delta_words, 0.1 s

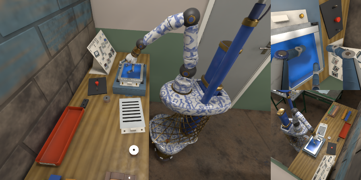R -60 613 908, -46 88 12, -61 -41 68, 64, tips 0 -40 147, 35 20 146, -35 20 146. Base. Camera 1612, 2 68 73, 100 -3 0

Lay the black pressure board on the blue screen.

R left 26 up 1 near 8 tipnear 5 cw 8 tipleft 2 open 1t500499501i500500500m500500500 B500500500
